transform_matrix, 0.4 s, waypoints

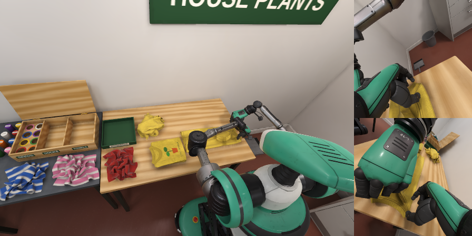R 544 -220 45, 1 0 -100, 9 100 0, 20, tips 15 22 124, 15 71 126, 6 44 74, -10 40 66, -21 39 60. L 429 -216 42, 1 1 -100, -15 99 0, 19, tips 15 -23 124, 15 -71 125, 6 -43 74, -10 -40 66, -22 -39 60. Base. Camera -41 483 971, 60 -24 -76, -26 -96 10
right matrix: -0.995 0.095 0.005 0.544 0.095 0.995 0.003 -0.220 -0.005 0.003 -1.000 0.045; gripper: 0.020; thumb: 0.015 0.022 0.124; index: 0.015 0.071 0.126; middle: 0.006 0.044 0.074; ring: -0.010 0.040 0.066; little: -0.021 0.039 0.060
left matrix: -0.989 -0.145 0.006 0.429 -0.145 0.989 0.006 -0.216 -0.007 0.005 -1.000 0.042; gripper: 0.019; thumb: 0.015 -0.023 0.124; index: 0.015 -0.071 0.125; middle: 0.006 -0.043 0.074; ring: -0.010 -0.040 0.066; little: -0.022 -0.039 0.060
base: 0.000 0.000 0.000

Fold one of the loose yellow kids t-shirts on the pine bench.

right matrix: -0.995 0.095 0.006 0.544 0.095 0.995 0.003 -0.219 -0.005 0.003 -1.000 0.018; thumb: 0.014 0.023 0.124; middle: 0.007 0.044 0.074
left matrix: -0.989 -0.145 0.008 0.429 -0.145 0.989 0.004 -0.214 -0.008 0.003 -1.000 0.016; middle: 0.006 -0.043 0.075; little: -0.021 -0.039 0.059
